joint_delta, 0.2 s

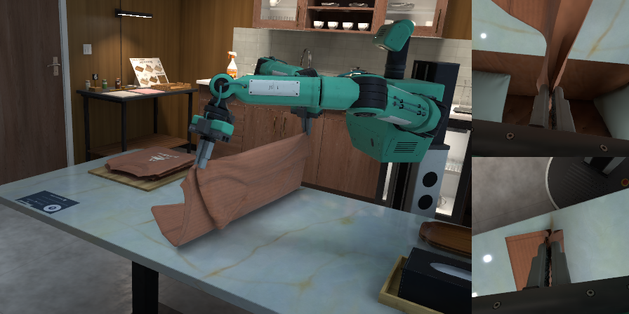R joints 102 15 -88 114 -63 100 -120, 373 -10 1007, -22 -21 -95, -65 76 -2, 4. L joints 107 32 -112 54 89 -76 63, 828 397 1008, 30 24 -92, -66 75 -1, 5. Torso joints 560. Base. Camera 963 1433 1338, -21 -94 -28, -98 20 6

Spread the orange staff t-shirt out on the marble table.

R524521502489525512472502 L504467508452508478480495 T499 B500500500
